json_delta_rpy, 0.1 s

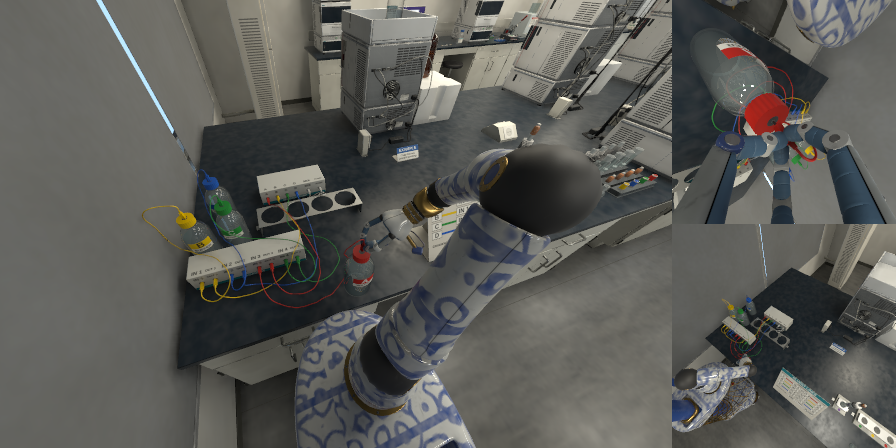R 348 -96 256, 12 72 -69, 5 69 73, 1, tips 0 -4 138, 10 2 143, -10 2 142. Base. Camera 13 124 796, 62 -23 -75, -35 -94 0

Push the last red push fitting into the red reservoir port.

{"arm": {"position": {"x": 0.1, "y": 0.2, "z": -1.5}, "grip": 0.11}}
